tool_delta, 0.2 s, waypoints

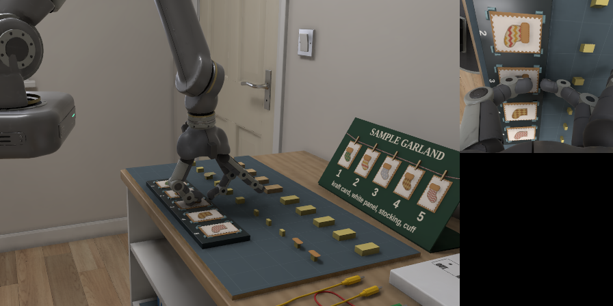R -48 397 1054, 4 99 11, 91 -8 41, 12, tips 0 -18 157, 30 125 157, 0 17 161, -30 125 157. Base. Camera 427, 1 26 96, 100 -2 0

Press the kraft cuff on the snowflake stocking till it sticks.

R500500505500500500501t500500501i500500500m500500500r500500500 B500500500
